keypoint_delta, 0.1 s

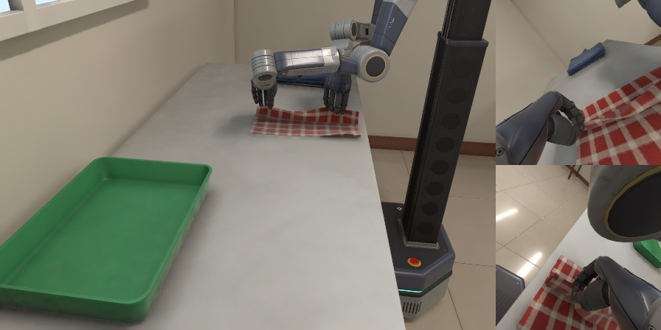R 291 465 1260, 3 99 15, -20 16 -97, 0, tips 16 42 123, 20 56 125, 4 57 125, -13 51 122, -27 53 109. L 70 465 1292, 6 97 25, -2 25 -97, 0, tips 16 -45 121, 20 -57 125, 5 -57 124, -13 -52 122, -28 -55 109. Base. Camera 531, 0 47 88, 100 0 0

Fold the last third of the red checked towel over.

R500503496499500502499501502t501517493i500487495m501494498r500500499l500500500 L500504498500500500500500500t501487494i500510496m500505498r500500500l500500500 B500500500
